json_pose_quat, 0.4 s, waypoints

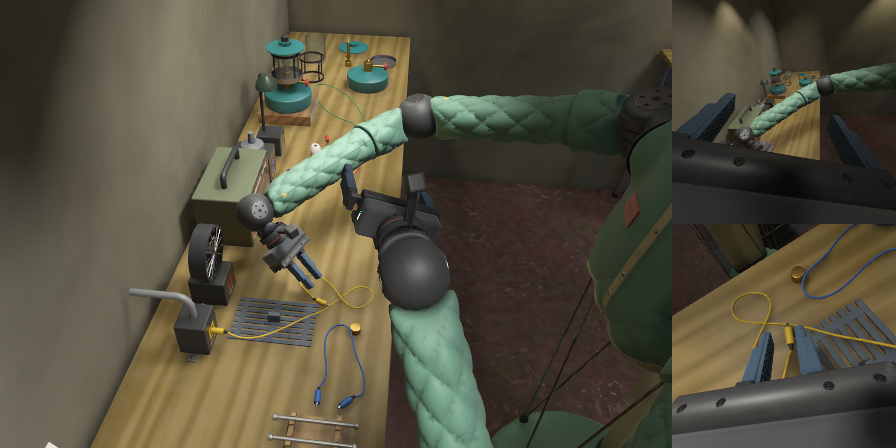R 771 -92 74, -66 26 -70, 36 93 0, 26. L 615 130 533, 23 -97 -7, -91 -19 -36, 110. Base. Camera 604 817 1037, 9 -75 -65, -99 -12 0
{"right": {"position": [0.771, -0.092, 0.074], "rotation": [0.378, -0.171, -0.907, -0.070], "gripper": 0.026}, "left": {"position": [0.615, 0.130, 0.533], "rotation": [0.318, 0.479, -0.553, 0.603], "gripper": 0.110}, "base": [0.000, 0.000, 0.000]}

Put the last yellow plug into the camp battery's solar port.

{"right": {"position": [0.754, -0.088, 0.028], "rotation": [0.376, -0.176, -0.907, -0.070]}, "left": {"position": [0.615, 0.130, 0.532]}}
